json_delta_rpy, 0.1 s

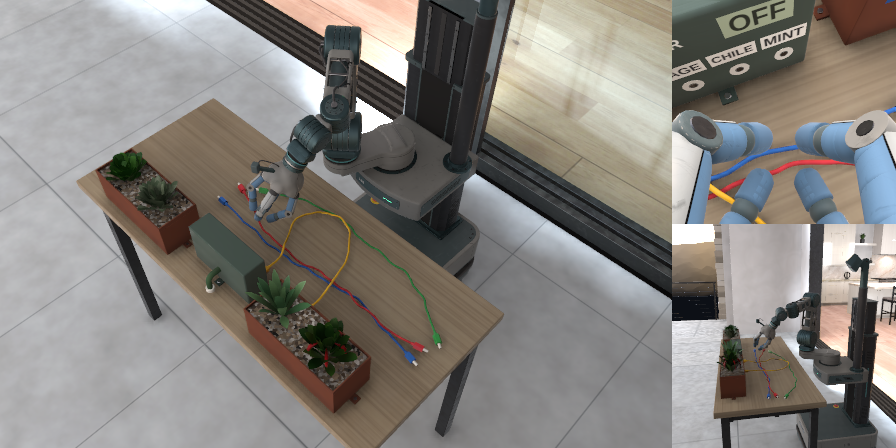R 555 -7 96, 53 -20 -82, -79 -46 -40, 30, tips 0 -25 158, 25 0 157, 0 25 157, -25 0 157. Camera 1175 915 1415, -43 -45 -78, -72 70 -1

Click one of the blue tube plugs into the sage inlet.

{"arm": {"position": {"x": -1.3, "y": -9.4, "z": -1.5}, "rotation": {"roll": -0.1, "pitch": 0.3, "yaw": -4.1}}}
